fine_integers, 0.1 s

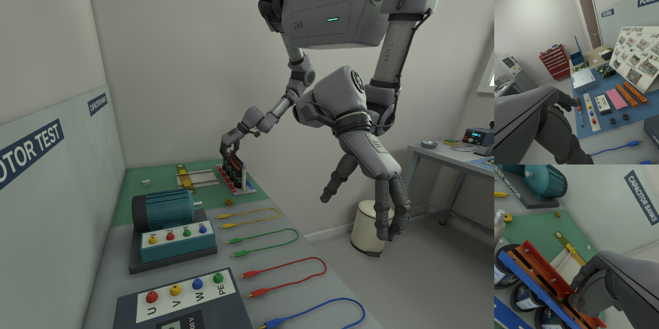R 154 -359 109, -5 -23 -97, 97 -23 0, 2, tips 14 38 123, 21 56 125, 5 55 125, -12 43 56, -28 40 51. L 356 349 275, 20 -1 -98, -9 -100 -1, 96, tips 15 12 123, 26 -105 124, 5 -106 125, -16 -106 122, -40 -102 103. Base. Camera 703 503 499, -56 -73 -39, -80 60 2
15410,-35854,10927,23347,18438,-2807,227,1411,3823,12332,2120,5583,12514,500,5517,12489,-1176,4266,5580,-2777,4023,5051,35634,34866,27509,-31193,1421,-3140,9600,1502,1197,12309,2592,-10542,12444,500,-10618,12530,-1612,-10634,12168,-3972,-10202,10318,0,0,0

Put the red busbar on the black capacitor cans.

15430,-35862,10933,23340,18440,-2802,1380,1509,3154,12436,2166,6083,12514,500,6015,12488,-1176,4116,6080,-2727,3823,5501,35634,34864,27517,-31193,1421,-3142,9600,1500,1195,12310,2592,-10540,12445,500,-10616,12531,-1612,-10634,12168,-3972,-10201,10319,12,-5,2
